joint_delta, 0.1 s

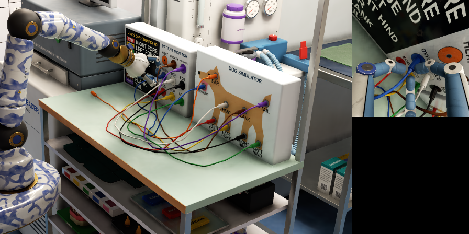R joints -4 6 2 112 -29 9 91, 638 35 118, 82 0 -58, 29 -86 41, 19, tips 0 -18 133, 15 8 133, -15 9 133. Torso joints 369. Base. Camera -543 -1580 842, 57 72 -40, 80 -60 5

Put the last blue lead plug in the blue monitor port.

R500500500500500500500503t500499499i501501500m498501500 B500500500
